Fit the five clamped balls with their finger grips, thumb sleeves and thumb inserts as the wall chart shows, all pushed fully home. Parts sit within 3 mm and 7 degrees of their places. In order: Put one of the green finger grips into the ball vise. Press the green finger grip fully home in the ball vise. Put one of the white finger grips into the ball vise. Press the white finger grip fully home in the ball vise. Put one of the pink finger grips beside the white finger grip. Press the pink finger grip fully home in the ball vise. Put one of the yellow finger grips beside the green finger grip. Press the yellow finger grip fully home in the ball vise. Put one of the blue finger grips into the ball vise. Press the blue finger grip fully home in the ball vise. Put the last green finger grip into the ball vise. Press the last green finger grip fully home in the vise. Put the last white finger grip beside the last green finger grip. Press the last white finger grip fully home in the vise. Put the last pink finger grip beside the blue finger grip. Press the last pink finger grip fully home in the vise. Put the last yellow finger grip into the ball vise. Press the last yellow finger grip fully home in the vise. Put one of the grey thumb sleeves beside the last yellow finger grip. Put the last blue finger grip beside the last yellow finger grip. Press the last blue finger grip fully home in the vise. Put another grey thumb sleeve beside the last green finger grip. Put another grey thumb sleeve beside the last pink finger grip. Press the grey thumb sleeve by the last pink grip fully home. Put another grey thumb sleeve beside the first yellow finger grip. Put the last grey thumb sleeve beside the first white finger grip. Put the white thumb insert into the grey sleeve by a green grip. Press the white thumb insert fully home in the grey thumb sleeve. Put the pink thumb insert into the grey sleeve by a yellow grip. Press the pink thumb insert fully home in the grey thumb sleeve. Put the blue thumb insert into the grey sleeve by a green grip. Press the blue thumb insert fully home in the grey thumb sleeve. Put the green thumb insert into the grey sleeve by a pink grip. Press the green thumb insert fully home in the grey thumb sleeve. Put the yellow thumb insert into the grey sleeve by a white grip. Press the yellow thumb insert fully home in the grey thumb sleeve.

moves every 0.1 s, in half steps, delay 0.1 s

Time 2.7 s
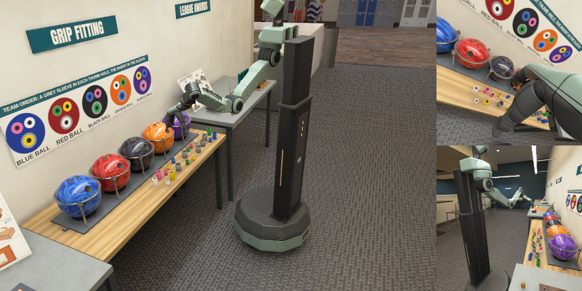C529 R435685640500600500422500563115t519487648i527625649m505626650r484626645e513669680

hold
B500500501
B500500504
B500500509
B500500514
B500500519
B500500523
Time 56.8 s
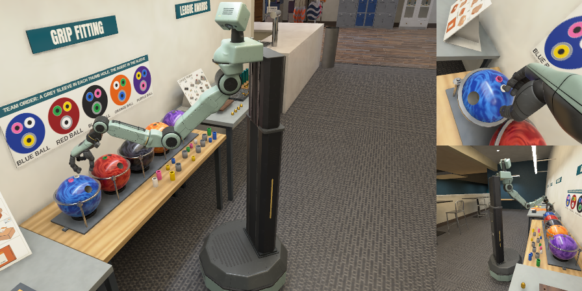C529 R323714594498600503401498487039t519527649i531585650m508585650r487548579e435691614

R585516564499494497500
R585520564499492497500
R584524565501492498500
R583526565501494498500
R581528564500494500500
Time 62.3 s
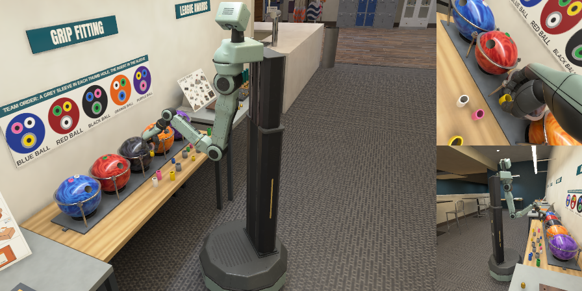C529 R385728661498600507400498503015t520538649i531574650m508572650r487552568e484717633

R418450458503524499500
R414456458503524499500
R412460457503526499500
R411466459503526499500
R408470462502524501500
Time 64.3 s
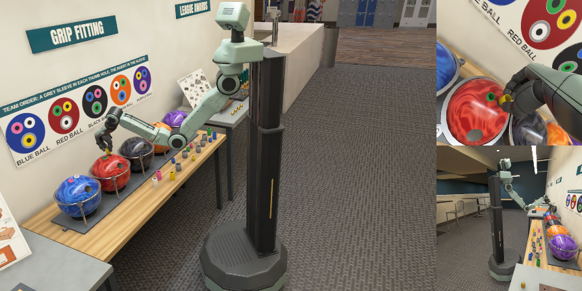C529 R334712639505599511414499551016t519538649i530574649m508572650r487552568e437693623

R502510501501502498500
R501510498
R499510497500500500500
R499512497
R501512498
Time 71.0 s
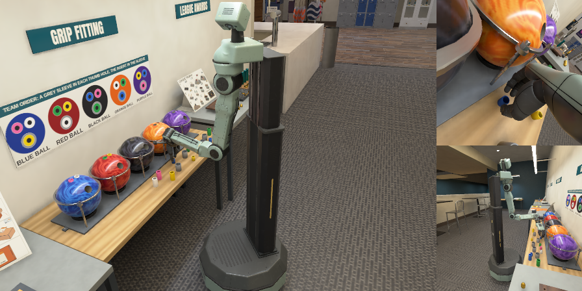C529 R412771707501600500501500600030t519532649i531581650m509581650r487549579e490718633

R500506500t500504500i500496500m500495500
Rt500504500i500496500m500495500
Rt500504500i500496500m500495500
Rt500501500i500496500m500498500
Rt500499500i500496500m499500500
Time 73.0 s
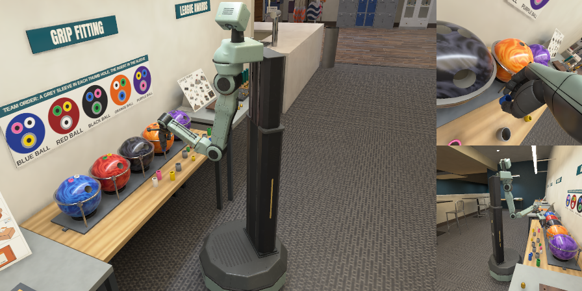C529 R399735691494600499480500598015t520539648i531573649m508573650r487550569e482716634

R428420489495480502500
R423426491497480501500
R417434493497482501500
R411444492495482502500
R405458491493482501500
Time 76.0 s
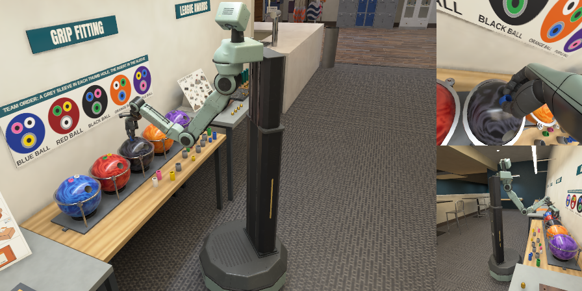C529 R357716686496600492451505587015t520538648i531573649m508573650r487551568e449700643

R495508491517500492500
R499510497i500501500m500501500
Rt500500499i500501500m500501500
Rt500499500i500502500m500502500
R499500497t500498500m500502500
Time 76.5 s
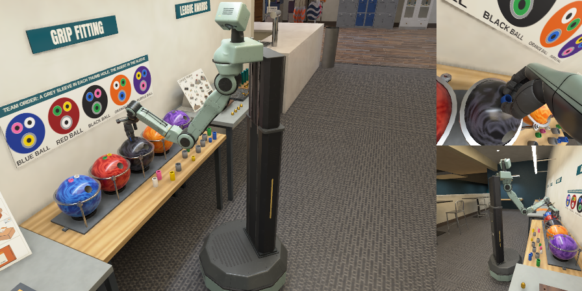C529 R357718686501600503451498587019t520536648i531575650m508575650r487551568e448701640

Rm500502500
R498496499t500499500
R499490502
R495492511i500501500m500501500r500499504
R491498520r500499506
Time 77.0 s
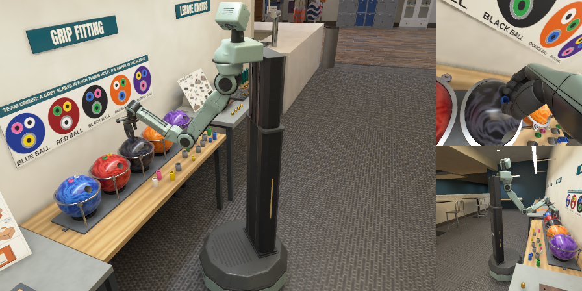C529 R356717686501600503451498587023t520535648i531576650m508577650r487551568e447700640

R493506515i500501500r500499506
R497512505i500501500r500499506
Rr500499505
R501506498r500499504
Rt500499501
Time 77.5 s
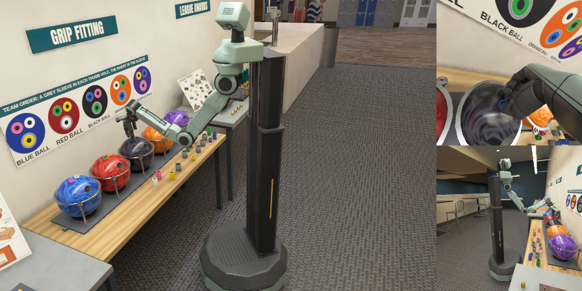C529 R355718688501600503451498587024t520535648i531578650m508578650r487549577e447699641

R500506500
R505504503t500496501i500503500m501503500
R522496510t500491501i500506501m501506500r500500501
R543490522t500489500i500507500m500507500
R567492535501500503500t500493500
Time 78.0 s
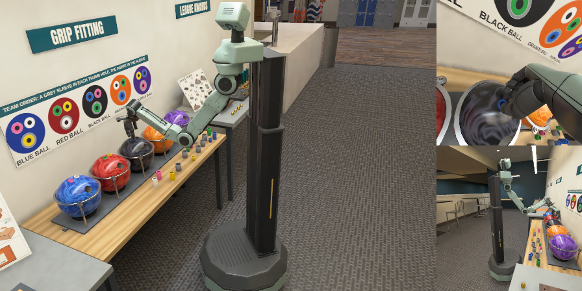C529 R357717689501600503451498587030t520531649i531581650m508581650r487549579e448700642

R587500545t500499500i500502500
R595510546499498502500t500502500
R594516545
R594522545
R594526545502500501500
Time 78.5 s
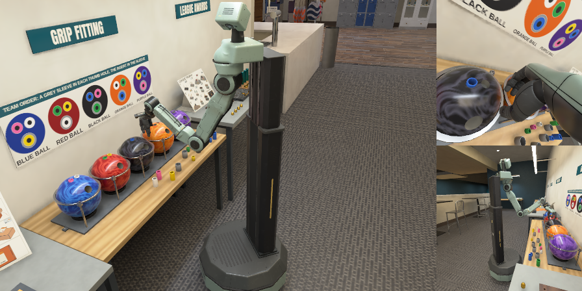C529 R383719702499600503450497587039t520527649i531585650m508585650r487549580e468710644

R594530545502498501500
R592532545
R591532546
R589536546500498500500
R586542548
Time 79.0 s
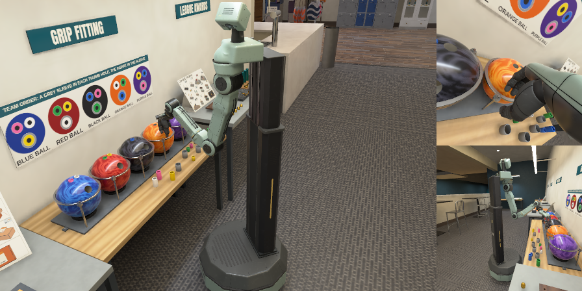C529 R406726714498600503449496586039t520527649i531585650m508585650r487549580e483715642

R582546551
R574554554500498500500
R564562558498498499500
R549570560499498497500
R535576562499496497500
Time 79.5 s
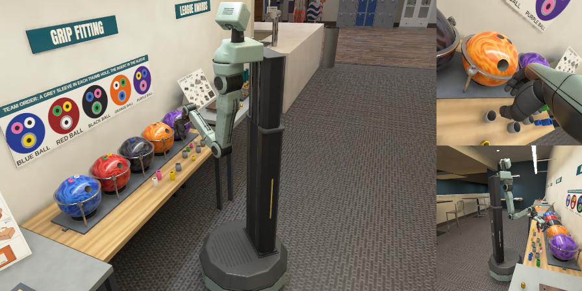C529 R429742730498600501447498585039t520527649i531585650m508585650r487549580e495717640

R524580562499496497500
R515580558
R507568543501498498500
R502552525
R499528511
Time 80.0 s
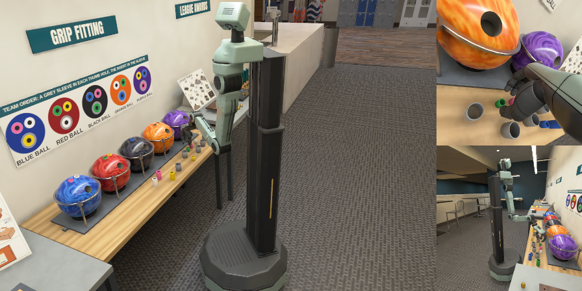C529 R434762744500600499445500583039t520527649i531585650m508585650r487549580e494716646

R499510502
R498502499
hold
R498500499
hold
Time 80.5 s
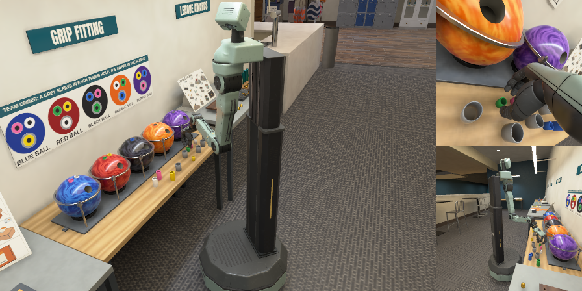C529 R434766745500600500445500583039t520527649i531585650m508585650r487549580e494716646

hold
hold
R500512500t500503500i500498500m500498500
R500524500t500506500i500494500m500495500
R500526500
R500522500t500505500i500494500m500495500
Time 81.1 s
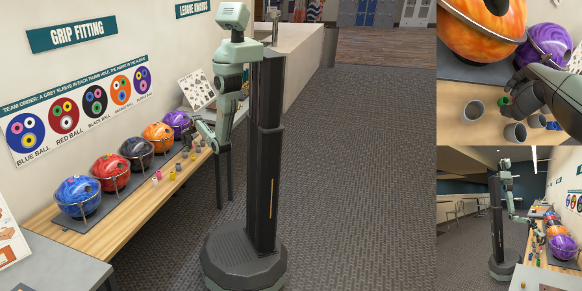C529 R434770745500600500444500583030t520532649i531580650m508581650r487549580e494716646

R500514500t500505500i500494500m500495500
Rt500505500i500494500m500495500
Rt499505500i500494500m500495500
R500500500t499505500i500494500m500495500
Rt500500499i500499500m500495500
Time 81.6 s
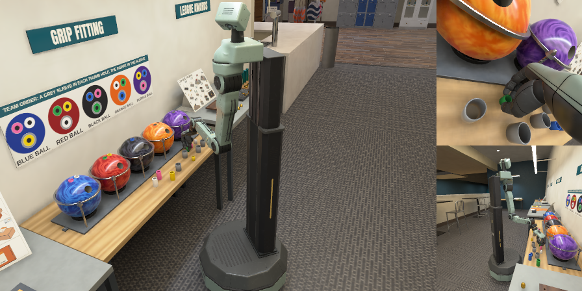C529 R434772746500600500445500583017t519537649i531573651m508574650r487549580e494716646

Rt501505499i499497499m500499499
Rt501510497i499496498m500498498r500500498
Rt501515496i499494498m500496498r500500496
Rt501514496i499493498m500495498
Rm500494498r500500497
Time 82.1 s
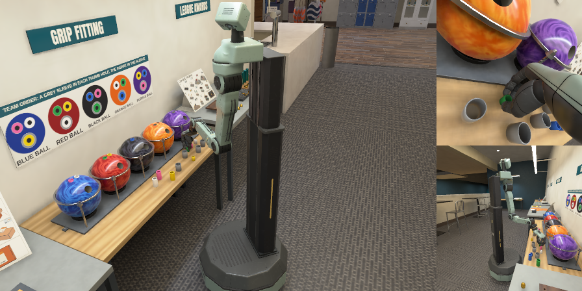C529 R434772745500600500445500583015t519539649i531572650m508574650r487549577e494716646

R500496500r500500497
R498472499r500500497
R494442499501502498500r500500497
R484416501503504497500r500501497
R475402502503508497500
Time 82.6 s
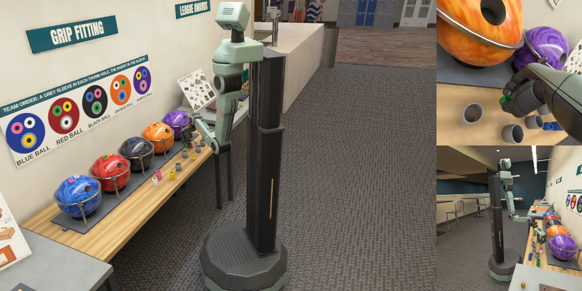C529 R433763745500600501445499584015t519539649i531572650m508574650r487549572e494716646

R468396503503510499500r500501497
R461396504503510499500
R456400504503510497500r500501497
R449402505505510498500
R438408505505510498500
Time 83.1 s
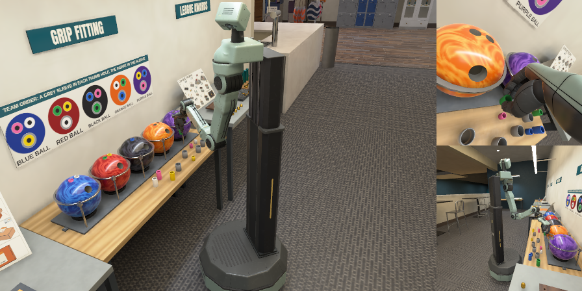C529 R423735747502600505454496589015t519539649i531572650m508574650r487551568e486713653

R430416503503510497500
R420424501503510497500
R414432500503510497500
R407446497503510499500
R406462494504508500500
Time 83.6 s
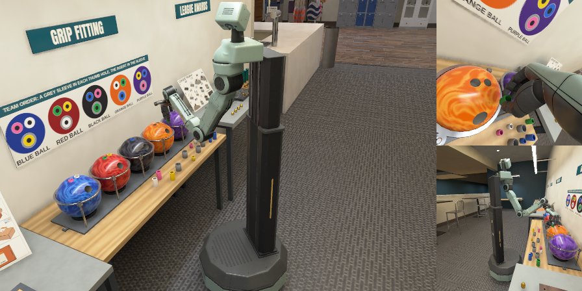C529 R401713747505600509463494593015t519539649i531572650m508574650r487551567e468704663

R424484493504506500500
R447502495503504499500
R474506499502502501500
R493504501
hold
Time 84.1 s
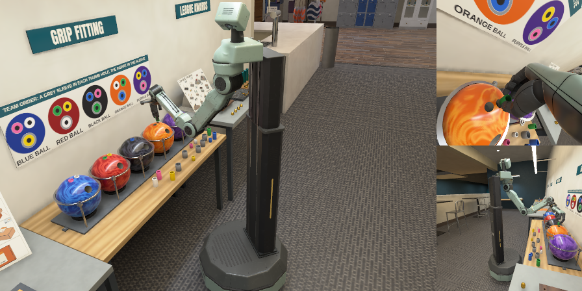C529 R386711746506599511467492594015t519539649i531572650m508574650r487551567e456697665

R501502498
hold
hold
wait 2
R500504500
R500510500502500501500
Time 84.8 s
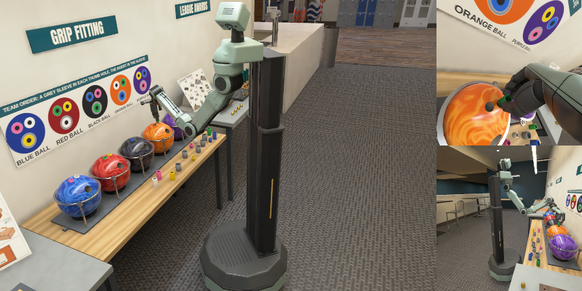C529 R386711746505599511467491594015t519539649i531572650m508574650r487551567e456697665

R501512498
R500510496
R498510495
R497510497
R500510500
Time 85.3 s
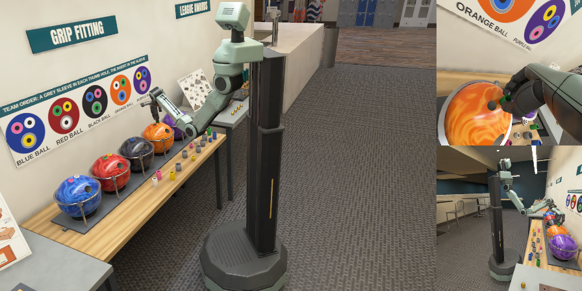C529 R386714746505599512467491594015t519539649i531572650m508574650r487551567e457698663

R500510500
hold
hold
hold
hold
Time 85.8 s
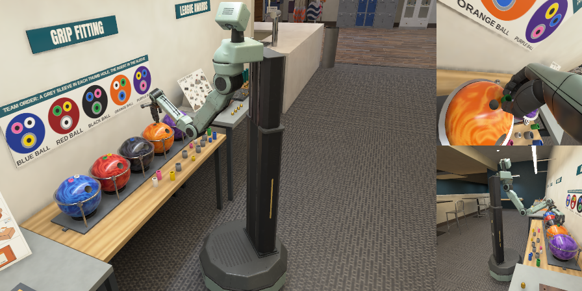C529 R386716746505599512467491594015t519539649i531572650m508574650r487551567e457699663

hold
R499498497
hold
hold
R503504503488500508500t502511497m500495498r500501500
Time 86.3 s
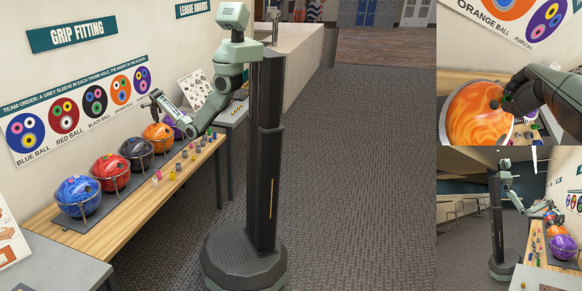C529 R386716746505599512467491594015t519539649i531572650m508574650r487551567e457699663

R505508509477500511500t501504499i499497499m500498499
R504510506483500508500t500499500i500501500m500499500r500499500
R502510501m500501500r500499500
Ri500501500
R501502498t500499500i500501500m500501500
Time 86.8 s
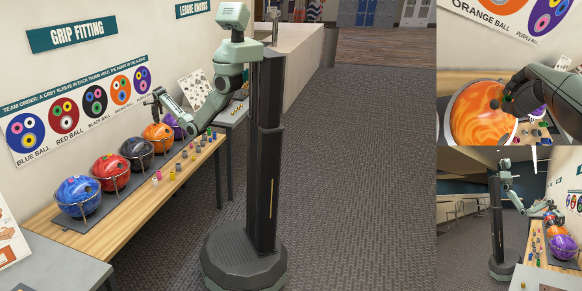C529 R386718746499600501467499595018t519537649i531574651m508575650r487551567e458697667

R502502501t500498500i500502500m500502500
R501500503t500496500i500504500m500504500
R502496501t500495500i500503500
R501492503m500501500
R497492512t501500500i500502500r500499504
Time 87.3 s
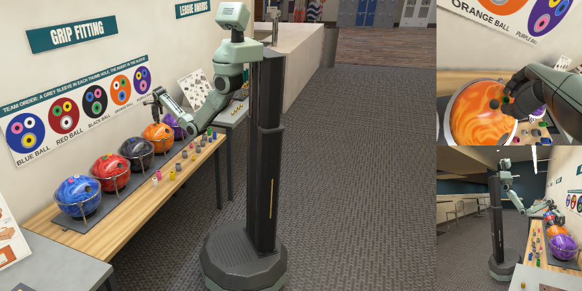C529 R386718746499600501467499595026t519533649i531578651m508580650r487551567e458697667

R494498522t500502500i499501500r500498507
R494504517m500499500r500497508
R497510505t500501500r500499507
Rr500500505
hold
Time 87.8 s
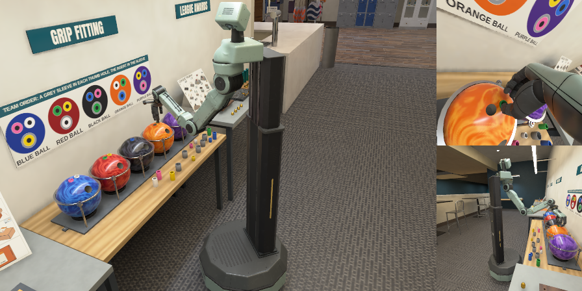C529 R385718750499600501468499595025t519534649i531579651m508578650r487548577e457696669

hold
R521498503500502500500t500498501i500501500m500502500
R547494508502506501500t500493501i500504500m500505500r500500501
R573500514501508503500t500492500i500506499m500507500
R592508516501510503500
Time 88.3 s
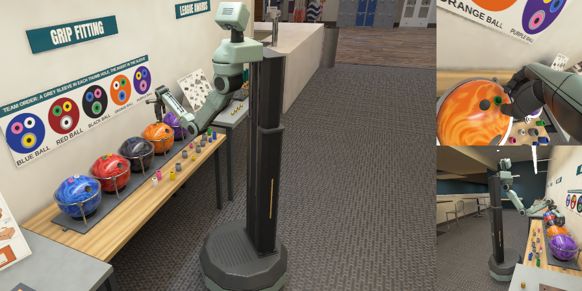C529 R392717751499600501470498595031t519531649i531581650m508581650r487548579e460697668

R602516518501512503500t500498500
R604522519500514500500
R601526520500514500500
R598530521500512500500
R595540524500512500500
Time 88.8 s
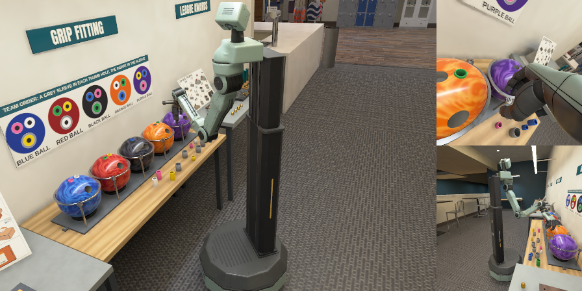C529 R423724757497600502483497599039t519527649i531585650m508585650r487548580e478707664

R588552525500514500500
R579564525500514500500
R569574527500512500500
R555584530499512497500
R540590532499510497500
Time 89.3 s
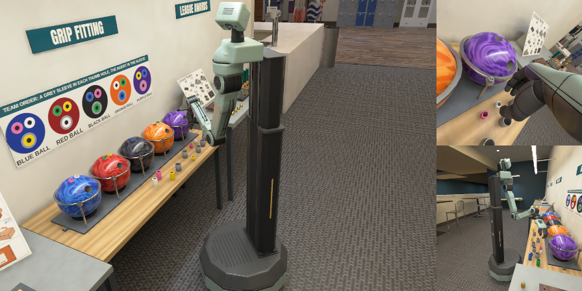C529 R444742765497600501495499600039t519527649i531585650m508585650r487548580e488711660

R523592537499508497500
R505588542500508496500
R496572533500506496500
R491552520501504498500
R493528510
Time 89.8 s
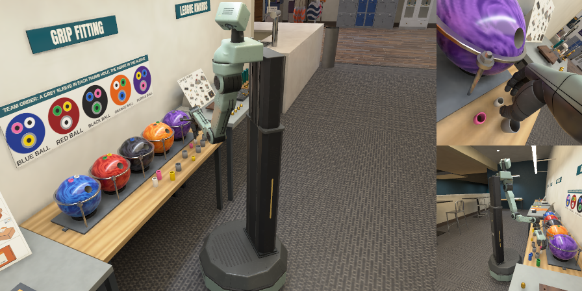C529 R447764774500600499502501600039t519527649i531585650m508585650r487548580e487709665

R497508503
R498500499
hold
R497500501
hold
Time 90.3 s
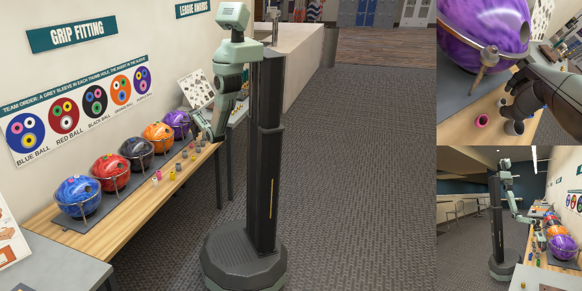C529 R446765774500600500502500600039t519527649i531585650m508585650r487548580e486709665

hold
hold
R500514500t500506500i500498501m500496500
R500528500501500498500t500508500i500496501m500495500
R501528498i500495500m500495500
R500522500t500506500i500493500m500495500
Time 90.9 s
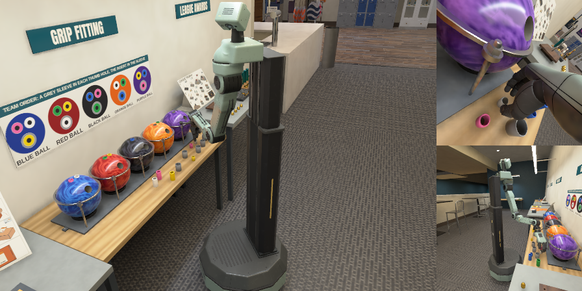C529 R446769774500600500502500600032t519532649i531583650m508582650r487548580e486709665

R501514498t500505500i500493500m500495500
R500504500t500506500i500494500m500495500
Rt500506500i500493500m500494500
Rt500501499i500498499m500494499
Rt500506498i500497499m500498499
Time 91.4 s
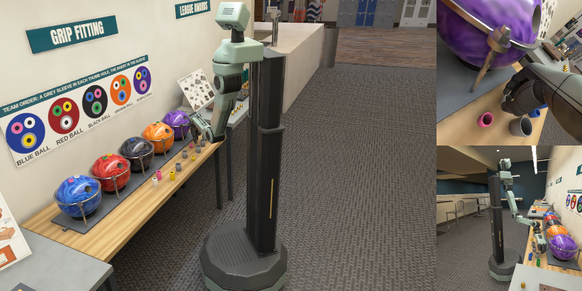C529 R446772774500600501502499600017t519538650i531574651m508575651r487548580e486708666

Rt501512496i499496498m500497498r500500497
Rt501515496i499495499m500497498r500500496
Rt501511497
Rr500500497
Ri499494498r500500497
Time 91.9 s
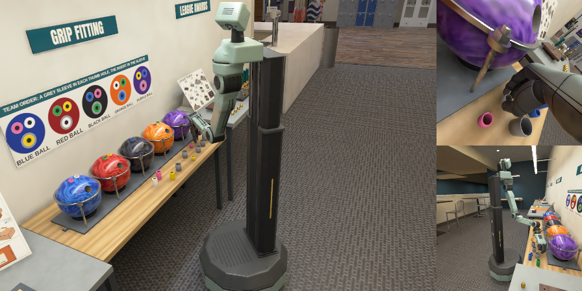C529 R446772774500600501502499600016t519540649i531574650m508575650r487548576e486709665

R501496498m500495498r500500497
R500474491r500501497
R499450482499500502500t502511497r500501497
R494432464498498504500i499494498m499494498r500501497
R488424446498498504500t502513496i499493498r500501497
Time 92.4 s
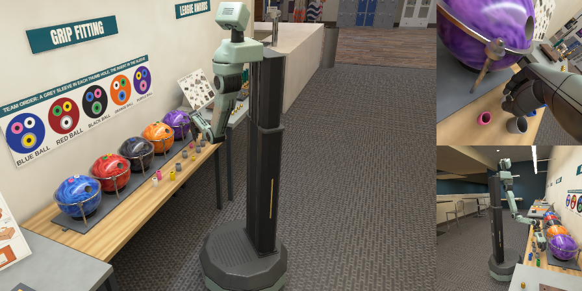C529 R446766772500600501502499600016t519540649i531574650m508575650r487549571e487710663

R478420439498500504500
R470420440497498503500r500501498
R458422448495498502500m500494497r499502499
R447424453495498502500
R440426459495496502500
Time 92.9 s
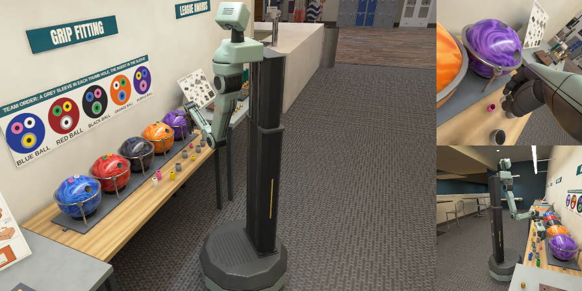C529 R439744757496600500500500600014t520540648i531573650m507575650r486551568e487712656

R433426465494496499500
R428428469494498499500
R422432473495496502500
R418436478495496502500
R414440480494496499500
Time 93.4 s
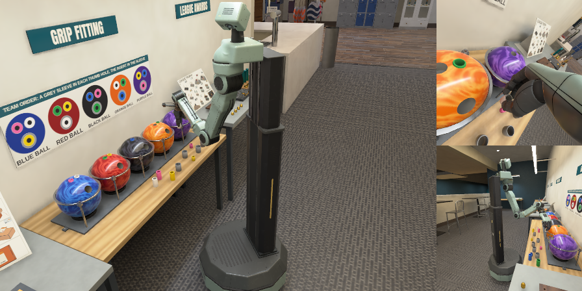C529 R420724747495600496497504600014t520541648i531573650m508575649r486552568e476708661

R412446481494496499500
R409454482496496500500
R407466481496496500500
R408478484495496502500
R426494488
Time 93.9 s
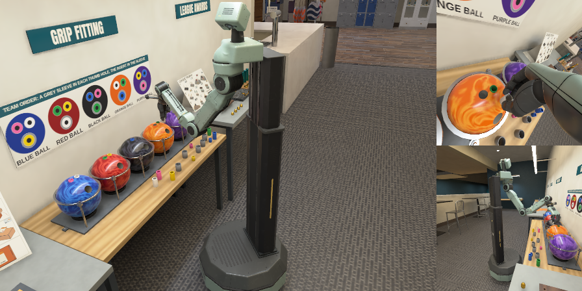C529 R395711741496600491494509599014t520541648i531573650m508575649r486552568e458697667

R451506493499498502500
R476510495
hold
R503504499
R502502501
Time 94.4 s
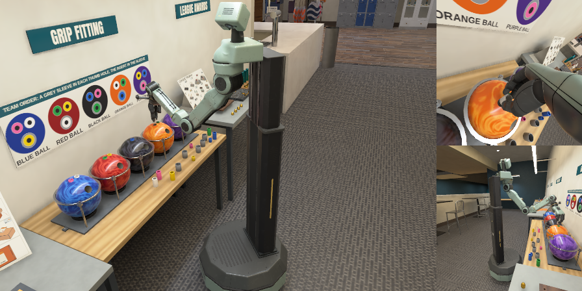C529 R383711739495599489492510599014t520541648i531573650m508575649r486552568e451692668

hold
hold
hold
hold
R501504498499500502500
R501510498
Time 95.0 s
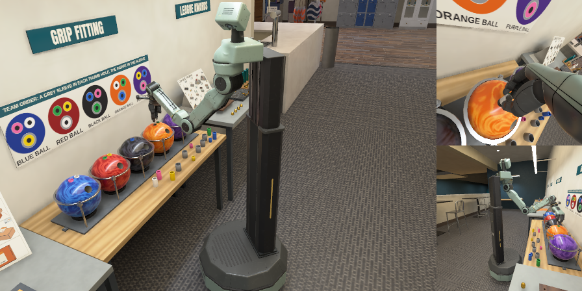C529 R383712739495599489492510599014t520541648i531573650m508575649r486552568e451692668

R500510500501500503500
R500510500
R502510501
R501510503
R500512500t500512497i498493498
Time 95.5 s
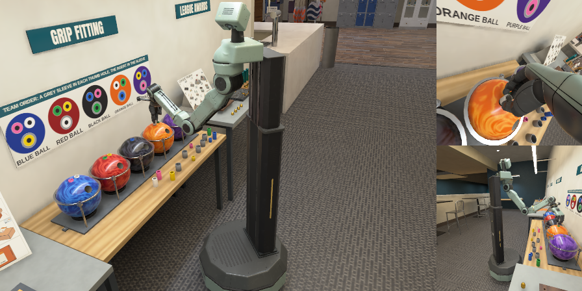C529 R383715740493599490492510599015t520540648i531573650m508575649r486552568e453694667

R500510500
hold
R501500503
hold
hold
